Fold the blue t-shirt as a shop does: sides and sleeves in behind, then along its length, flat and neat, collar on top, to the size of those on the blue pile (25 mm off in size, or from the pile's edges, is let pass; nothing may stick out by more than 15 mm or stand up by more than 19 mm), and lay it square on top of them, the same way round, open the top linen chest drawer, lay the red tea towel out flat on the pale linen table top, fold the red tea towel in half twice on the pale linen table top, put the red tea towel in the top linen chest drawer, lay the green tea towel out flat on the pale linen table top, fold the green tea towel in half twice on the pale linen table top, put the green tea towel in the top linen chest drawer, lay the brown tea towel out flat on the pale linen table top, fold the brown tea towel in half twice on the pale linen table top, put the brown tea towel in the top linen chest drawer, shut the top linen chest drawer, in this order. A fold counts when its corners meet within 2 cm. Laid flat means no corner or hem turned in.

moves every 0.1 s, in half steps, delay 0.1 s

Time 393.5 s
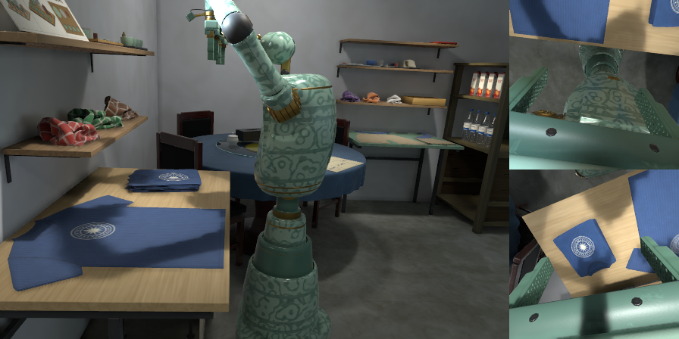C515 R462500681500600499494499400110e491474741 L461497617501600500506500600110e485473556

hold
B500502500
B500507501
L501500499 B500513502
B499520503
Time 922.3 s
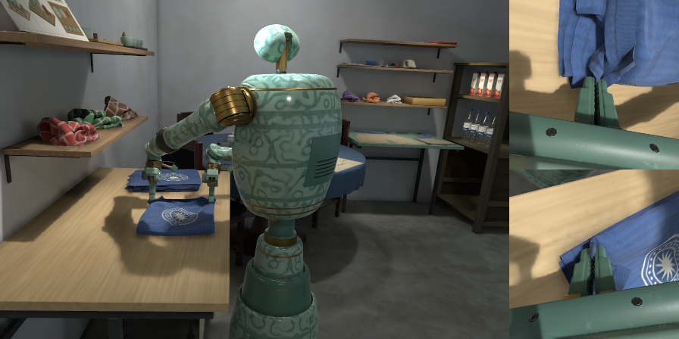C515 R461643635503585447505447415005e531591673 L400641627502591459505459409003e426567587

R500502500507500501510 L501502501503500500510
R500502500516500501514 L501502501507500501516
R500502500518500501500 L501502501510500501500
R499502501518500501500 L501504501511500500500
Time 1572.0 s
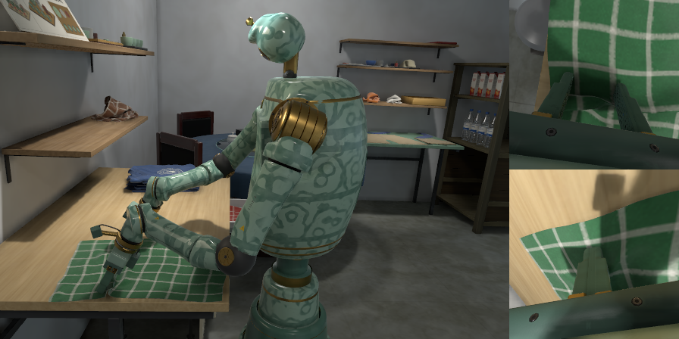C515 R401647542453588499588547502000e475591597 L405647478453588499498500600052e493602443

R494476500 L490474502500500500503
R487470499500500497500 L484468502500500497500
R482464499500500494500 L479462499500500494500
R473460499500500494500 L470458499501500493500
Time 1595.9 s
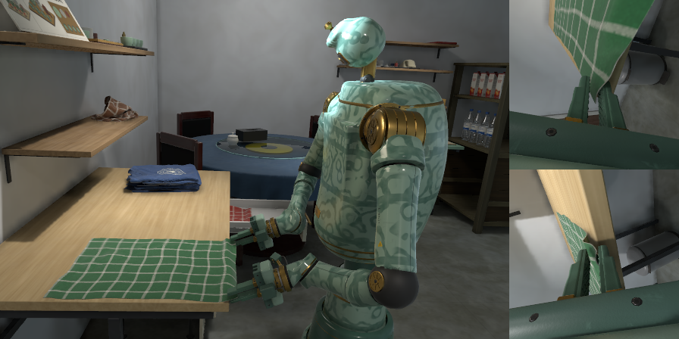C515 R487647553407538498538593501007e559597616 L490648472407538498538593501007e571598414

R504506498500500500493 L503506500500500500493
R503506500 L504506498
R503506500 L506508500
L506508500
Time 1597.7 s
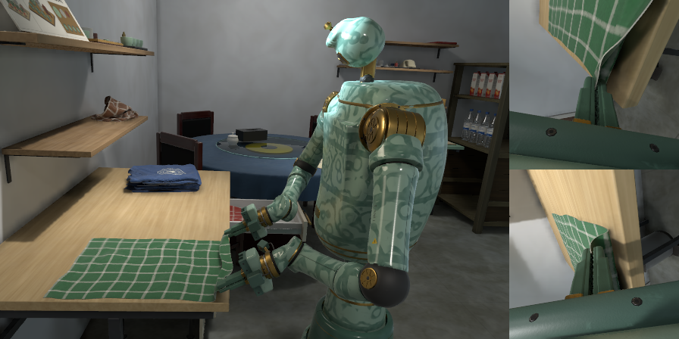C515 R480639552413549498549587501002e552593618 L481639471413549498549587501002e564596412

R465462500501500487500 L466464501500500486500
R465464500500500486500 L466464501500500486500
R466468498498500484500 L467468499501500484500e460488501
R469470498500500483500 L469470501501500482500
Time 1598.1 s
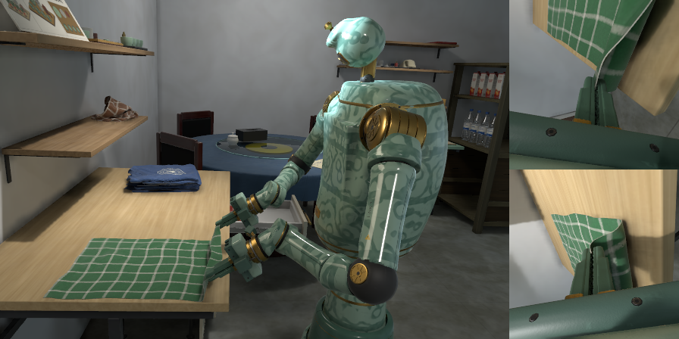C515 R472632552418558499558582501002e546591618 L474632471418558498558582501002e557594412

R470472499501500482500 L469472501501500482500
R469472501501498482500 L469472501501500482500
R467472499501500482500 L469472498499500480500
R467472499499500480500 L467472499499500480500
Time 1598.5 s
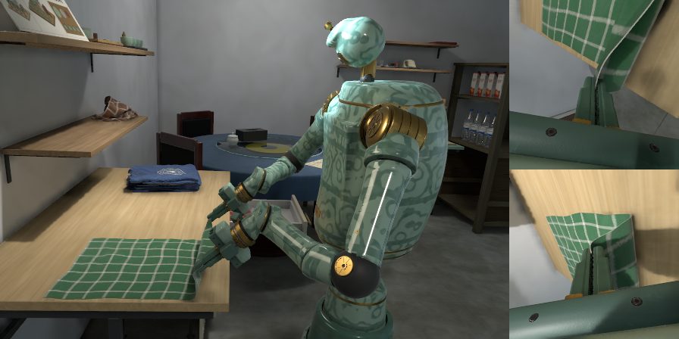C515 R465626552427568499568573502002e539588616 L467626471427568498568573502002e548592414

R467474499499500480500 L467474499501500482500
R467476499501500482500 L467474499501500482500
R467474499501500482500 L467474499501500482500
R470478499501500482500 L470476499501500482500
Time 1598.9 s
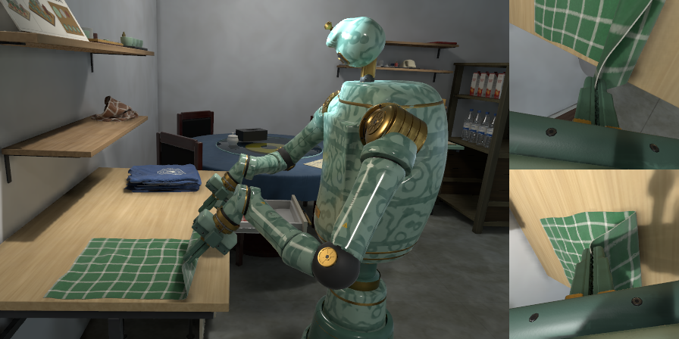C515 R458620552437578499578563502002e530585613 L460620471437578499578563502002e539589418

R480486501500500489500 L480484501500500489500
hold
L501498501500500500500
L503498500
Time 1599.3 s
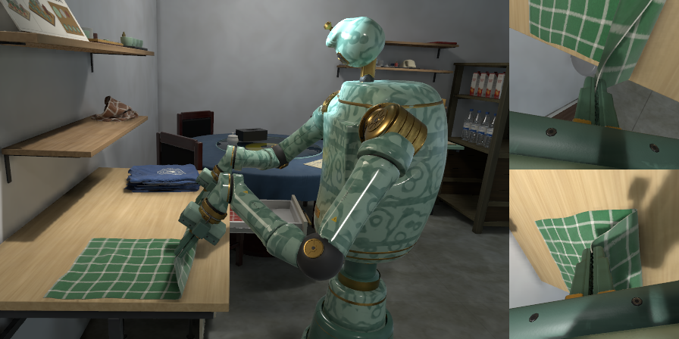C515 R455618552443582499582557502002e527583611 L457618471442582498582558502002e535588420

R500498500
hold
hold
B502500500
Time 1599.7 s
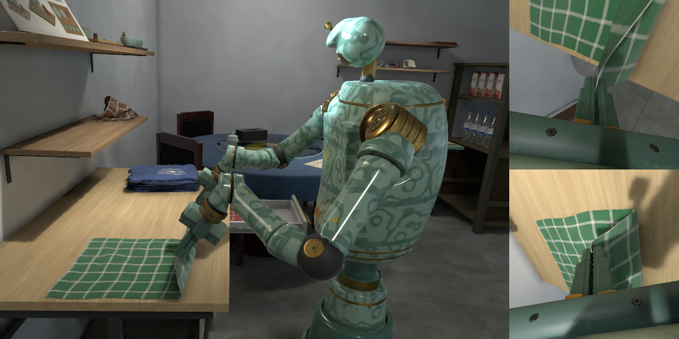C515 R455618552443582499582557502002e527583611 L457618471442582499582558502002e535588419

B505500500
B509500500
B513500500
B517500500
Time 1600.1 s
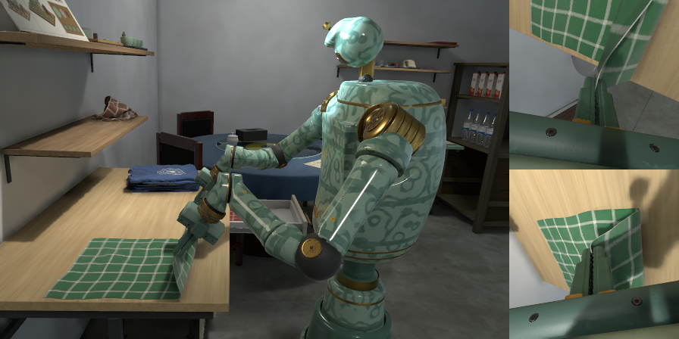C515 R452618551442582499582558502002e524583611 L454618471442582499582558502002e532588419

B520500499
B522500499
B524499500
B526499500
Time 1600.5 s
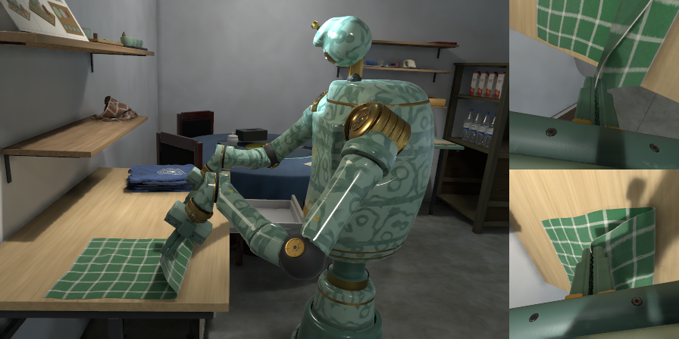C515 R444618552443582499582558501002e515583611 L445618471442582499582558501002e523588419

B528500499
B529500499
B529500500
B529500500
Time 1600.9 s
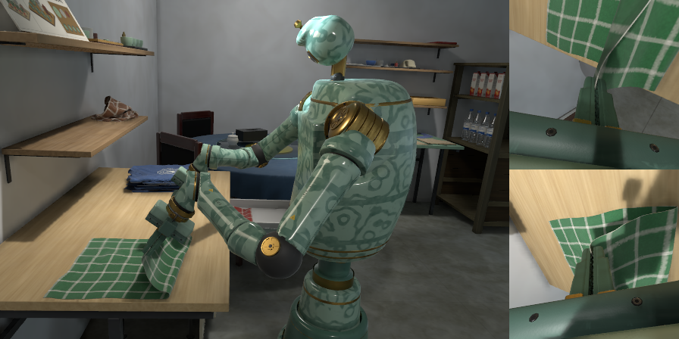C515 R432618552442582499582558501002e503583611 L433618471442582499582558501002e510588419

B529500499
B528499499
B526499500
B524500500
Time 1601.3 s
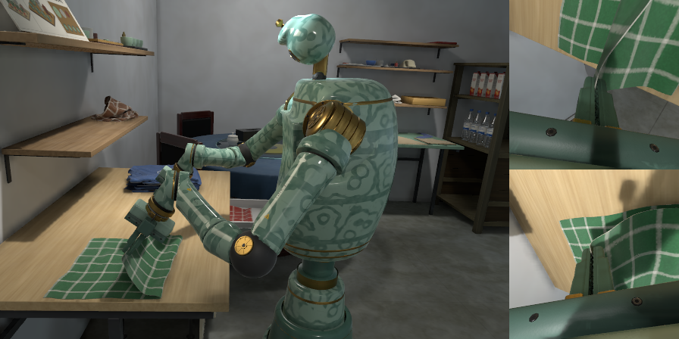C515 R420618552443582499582557501002e491583611 L421618471442582499582558501002e498588419

B522500499
B519500499
B516500500
B512500500
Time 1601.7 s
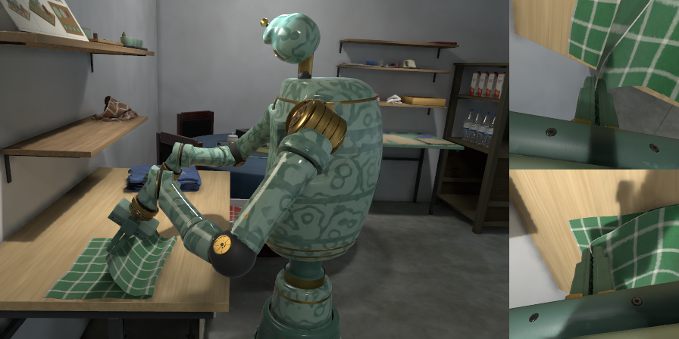C515 R411618552443582499582557501002e483583611 L412618471442582499582558501002e490588419

B508500500
B505500500
hold
hold
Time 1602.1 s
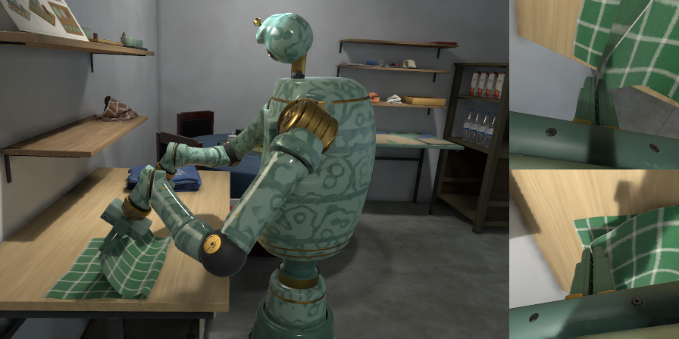C515 R408618552442582499582558501002e481583611 L409618471442582499582558501002e488588419

hold
hold
R489510497500500494500 L490508496500500494500
R477520495501500487500 L479518493501500487500
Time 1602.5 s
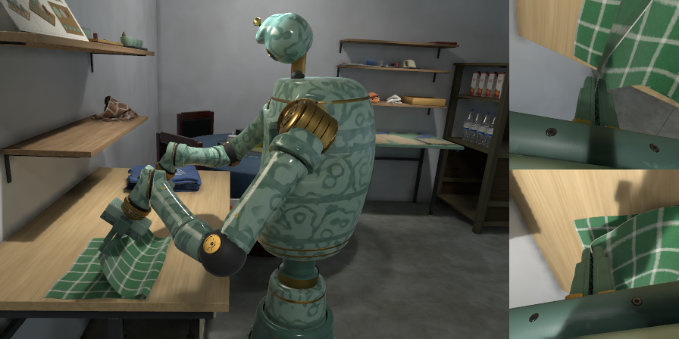C515 R408618552443582499582557501002e480583610 L409618471443582499582557501002e487588419

R470522494501500484500 L473524494501500484500
R472522495501500484500 L474522495501500484500
R474522495500498486500 L477520495501500484500
R474522495500498486500 L477520495501500484500
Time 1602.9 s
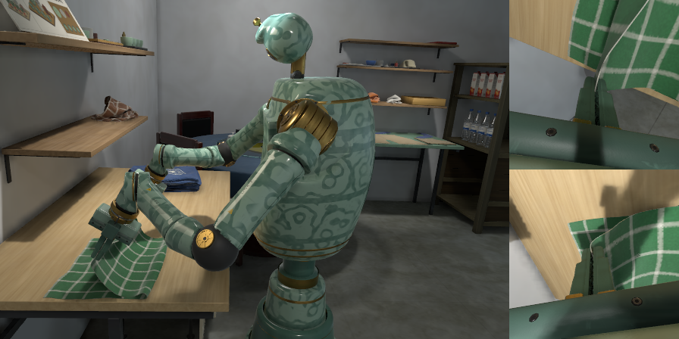C515 R402623550452588500588548501002e475582604 L403623470452588499588548501002e482586423

R473522496500500483500 L477522495500498483500
R474520498501500484500 L477520498500498486500
R476520499500500486500 L479520499500500486500
R477520501500500486500 L479520502500500486500
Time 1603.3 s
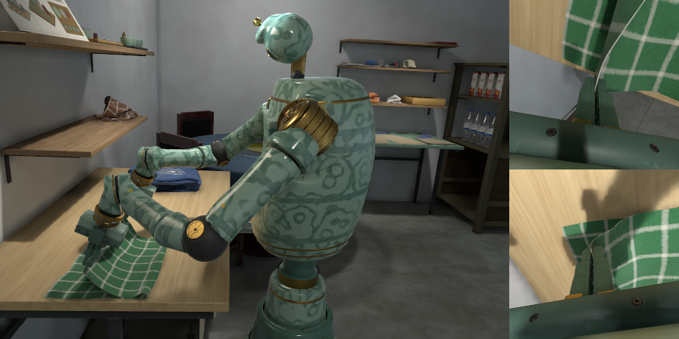C515 R396628550463593499593537502002e470579598 L398628469463593499593537502002e476583428

R479520499501500487500 L477520501500500486500
R476520499501500487500 L479520499501500487500
R476520499500500486500 L479520499501500487500
R476520499500500486500 L479520499501500487500
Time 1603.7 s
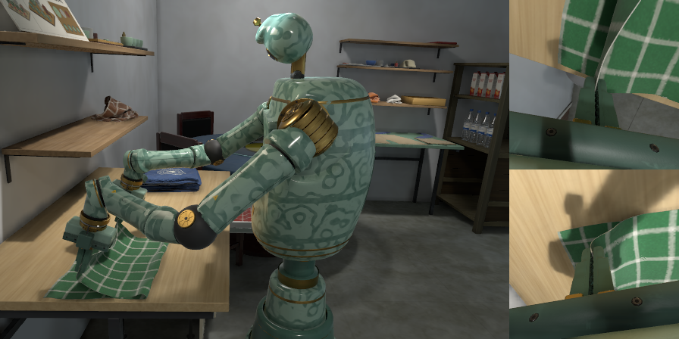C515 R391633550473596500596527502002e465576590 L393633469473596499596527502002e471580435

R479520499501500487500 L479520499500500486500
R480518501501500487500 L482516499500500486500
R489510500 L490508502
R496502499 L497502500
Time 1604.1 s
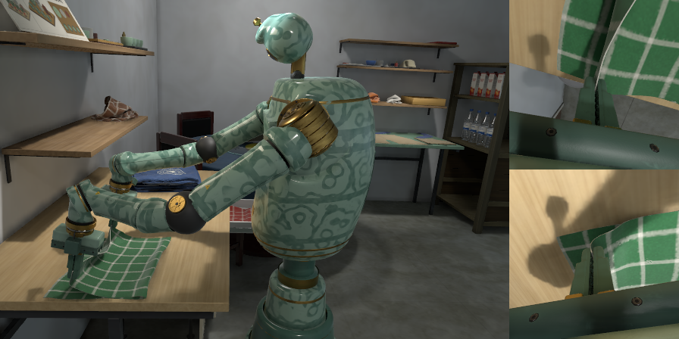C515 R386637550483599499599517502002e460572581 L389637469483599500598517502002e465575443

hold
hold
hold
hold
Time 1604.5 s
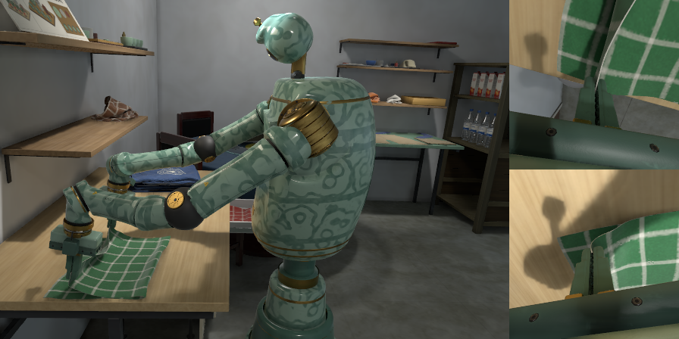C515 R386637549482598500598518502002e460572581 L389637469482598500598518502002e465575442

hold
R504498501 L504498501 B501500500
R510498501 L508498500 B503500500
R514500500 L514500500 B507500500
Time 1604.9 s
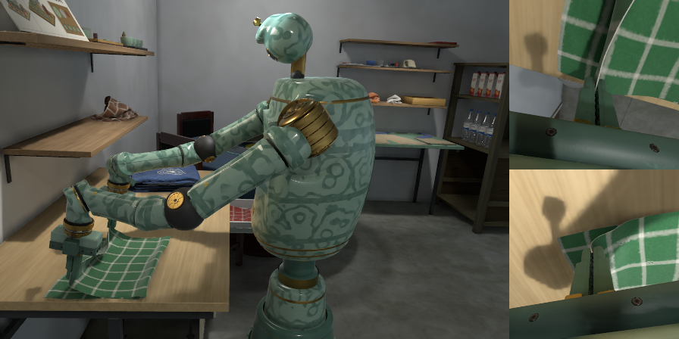C515 R387637550482598500598518502002e460573582 L389637469482598499598518502002e465576442

R520500499 L518500501 B510500500
R521500501 L523500499 B512500500
R527500501 L527500501 B513500500
R530498501 L530500501 B514500500
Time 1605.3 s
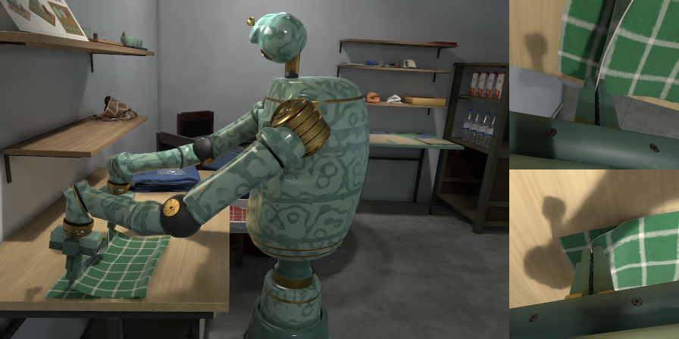C515 R386637550482598500598518502002e458576586 L389637469482598499598518502002e464579438

R530500501 L528500499 B514500500
R527500501 L525500499 B513500500
R524500501 L524500501 B512500500
R520498499 L520498502 B510500500
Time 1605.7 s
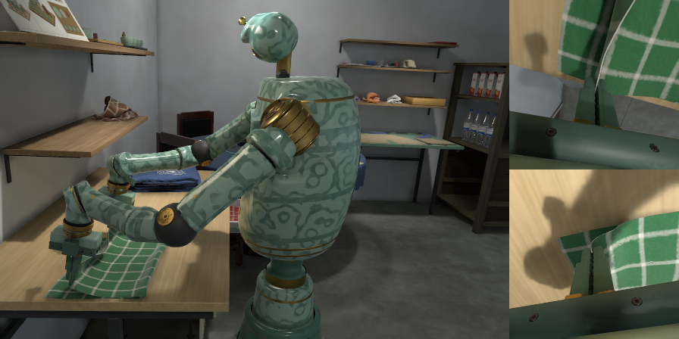C515 R386637550482598500598518502002e456579591 L389637469482598500598518502002e462582434

R513498501 L514498500 B507500500
R508500500
hold
R503498500
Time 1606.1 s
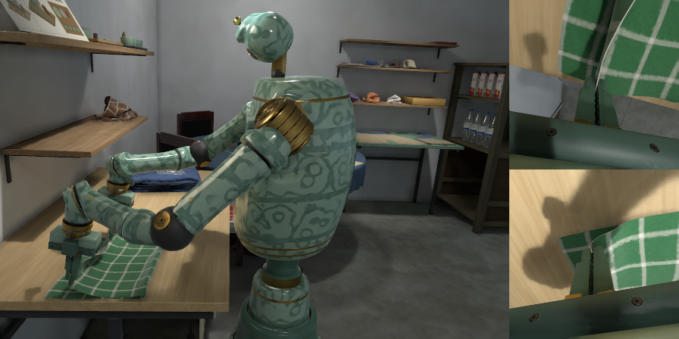C515 R386637550482598500598518502002e455579592 L389637468483598500598517502002e461583433

hold
hold
hold
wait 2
R500500500 L500500500
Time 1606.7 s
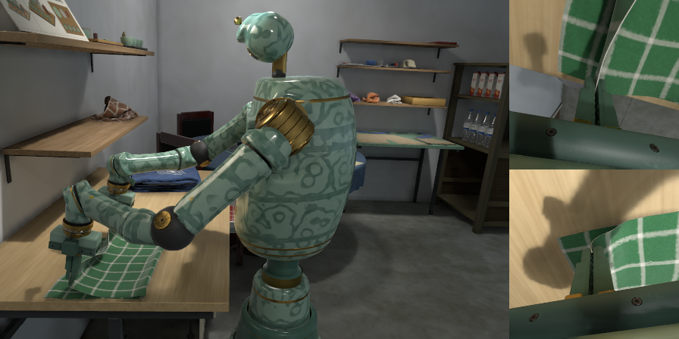C515 R386637550482598500598518502002e455579592 L389637469482598500598518502002e461583433

R493506499 L496506499
R487512499 L489512497
R483514498 L486516495
R482514499 L487516496
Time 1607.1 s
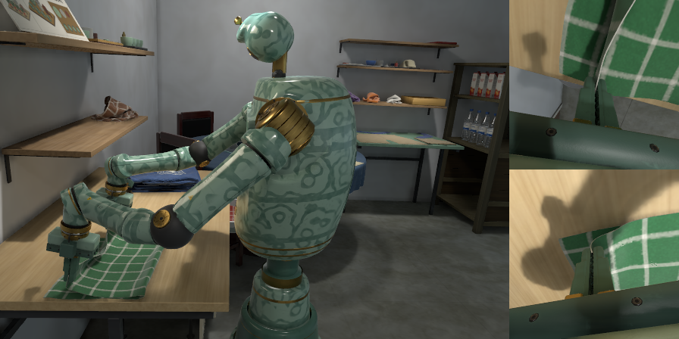C515 R384640549483598500598517502002e454579589 L387640468483598500598517502002e460582435

R483512500 L487514499
R484512499 L487510499
R486512500500500497500 L487510499500500497500
R487510499500500494500 L487510499500500494500
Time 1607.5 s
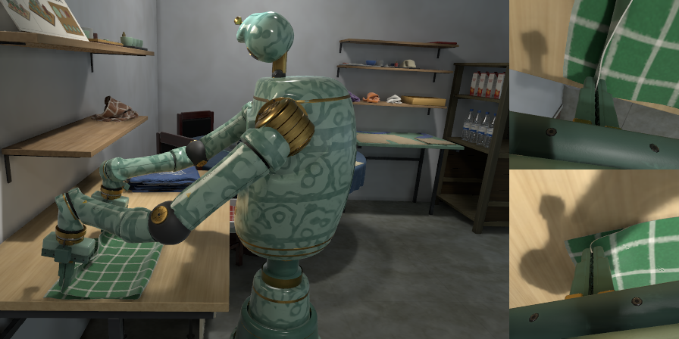C515 R380643549484599500599516502002e452577585 L384642468484599500599516502002e458581438

R487510499500500494500 L487510502500500494500
R487510499500500494500 L487508502500500494500
R489508500500500494500 L489508500500500494500
R490506499500500494500 L490506499500500494500
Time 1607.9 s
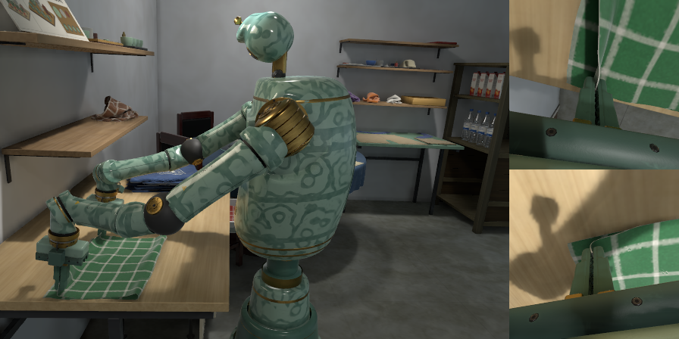C515 R377645549488599499599512502002e448574578 L381645468488599500599512502002e454577443

L494504500
R497498500
hold
hold
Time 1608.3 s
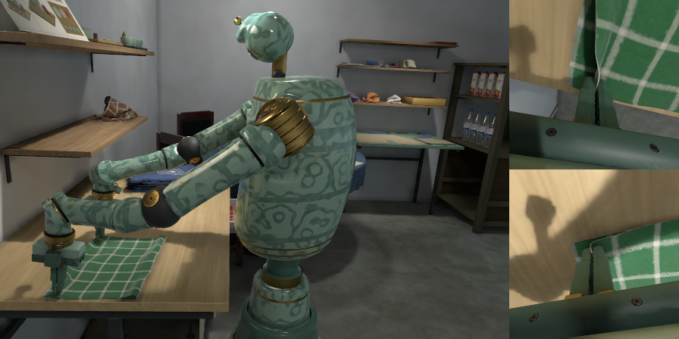C515 R377645549490599499599511502002e447572576 L380645468489599500599511502002e453576445

hold
R497500500501500501510 L496498499500500503510
R492498500502500504521 L490496499500500503521
R487496499500500506500 L489496500500500503500
R487494499499500504512 L489496500500500506512
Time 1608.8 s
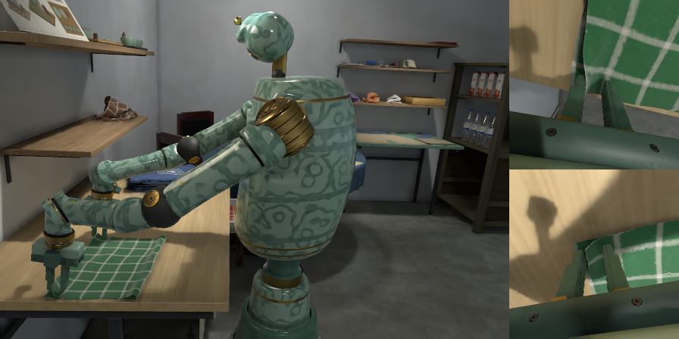C515 R375645549488599500599512502023e447572575 L379645468488599500599512502023e452575446

R489494500499500504500 L487496499500500506500
R489494500500500506511 L487496499500500506511
R489496500500500506500 L489494500500500506500
R489496500500500506500 L489494500500500506500
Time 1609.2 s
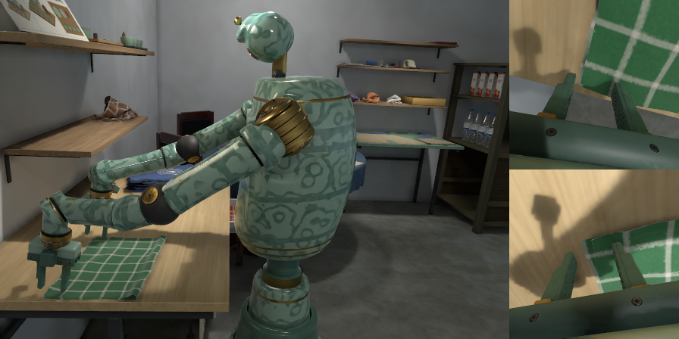C515 R373644549484599500599516502046e446571574 L376645468484599500599516502046e452574446

R493496499
R496496499500500503504 L497496500500500503504
R499496499 L499496501500500503500
R500494500500500503500 L500492500500500503500
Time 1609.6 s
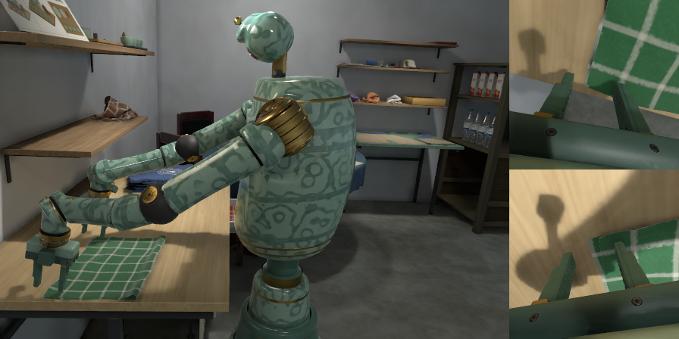C515 R371644549482598499598518502050e446571574 L374644468482598500598518502050e452574446

R501480501 L500478500500500503500
R503464503500500503500 L501464499
R503454500 L503456500500500503500
R506456500500500503500 L504458501
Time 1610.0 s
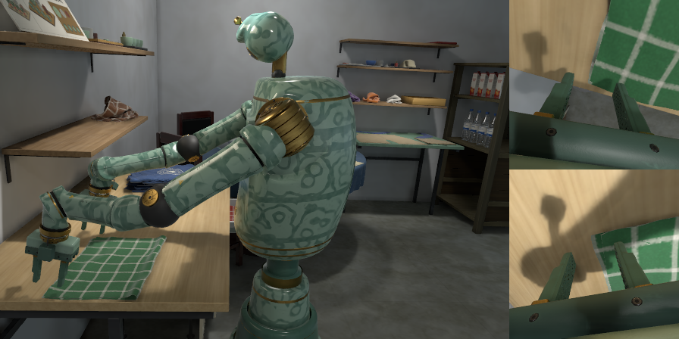C515 R371639549480598500598520502050e447572579 L374639467480598500598520502050e453575442

R504456498 L504458501499500501500
R504458501500500503503 L503458500499500501503
R503456500 L503456500500500503500
R506458500500500500507 L506456500501500501507
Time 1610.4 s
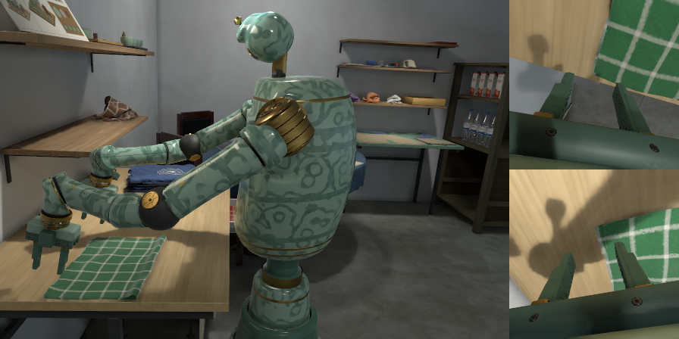C515 R372629549478597500597522502053e447571584 L375630468478598499598522502053e453575439

R518458498500500497500 L518460501500500497500
R532462498500500494507 L530462503500500494508
R541464498500500492500 L537464508500500492500
R542464496500500489508 L538464506501500490507
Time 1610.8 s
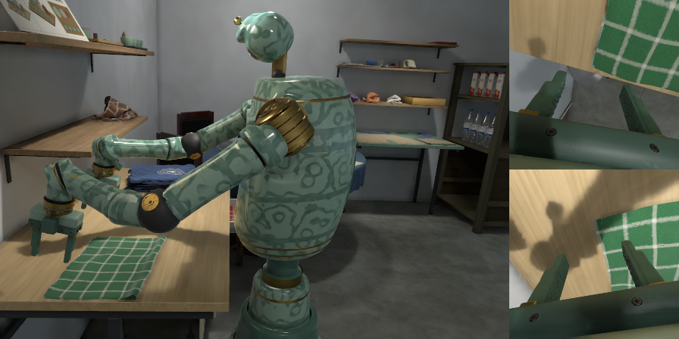C515 R376621549480598500598520502067e448571588 L379621468480598499598520502067e454575436

R542466496500500489500 L537466505501500490500
R542466496501500490507 L538464506500500489508
R544466497501500490500 L538464506498500490500
R542464496501500490508 L538464506500500492507
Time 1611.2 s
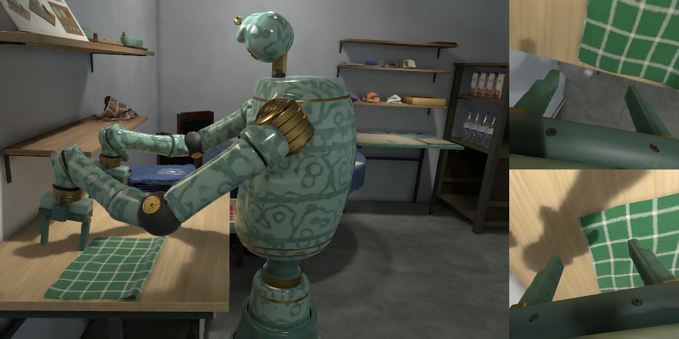C515 R385613548486599500599514502082e449571592 L387613469486599500599514502082e454575433

R542464496500500489500 L538464506501500490500
R540466496500500489500 L536466506500502489500
R525478497 L524480504
L510492501500500497500
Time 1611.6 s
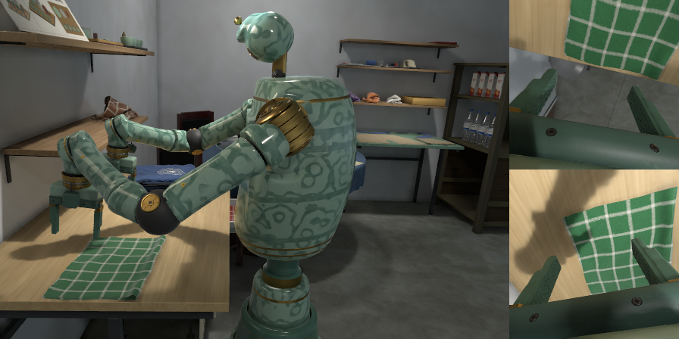C515 R393606547492600500600508502090e448568595 L394606471492600499600508502089e454572430

R503500500
hold
R503506497 L502504504
R511534486500500497500 L509534517500500497500
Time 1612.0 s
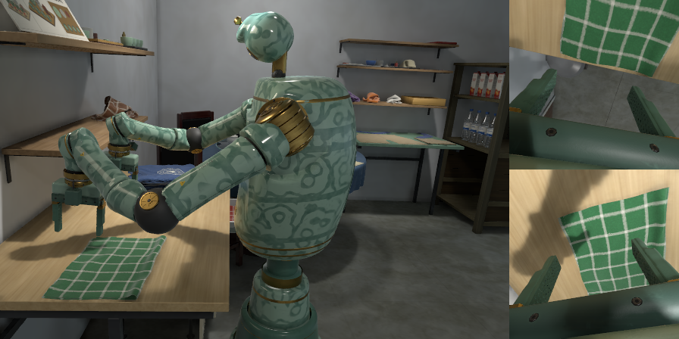C515 R393606547493600500600507502090e448568595 L395606471493600500600507502089e454572430

R518566473 L518566528501500496500
R519580468498500496500 L521580531501500496500
R519576471498500496500 L518576528500500497500
R518570475501500496500 L516570524498500496500
